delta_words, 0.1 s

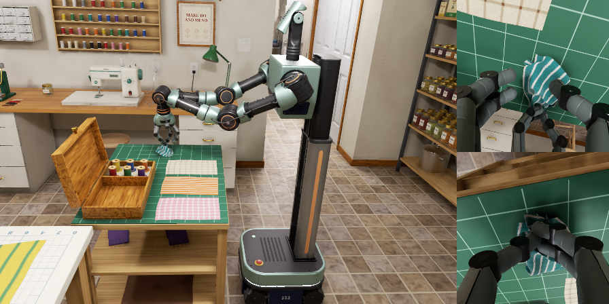R -312 686 1699, 0 98 -20, 100 -1 -7, 0, tips 0 1 143, 12 7 146, -12 13 145. L -267 636 1596, 6 98 18, -97 10 -22, 36, tips 0 27 146, 12 -26 147, -12 -26 146. Base. Camera 1582, 1 40 92, 100 -3 0

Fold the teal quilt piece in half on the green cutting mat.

R left 5 down 4 tipaway 0t500507496i500493496m500495498 L left 5 down 3 near 1 tipaway 0 open 1t500500500i500500500m500500500 B502500500
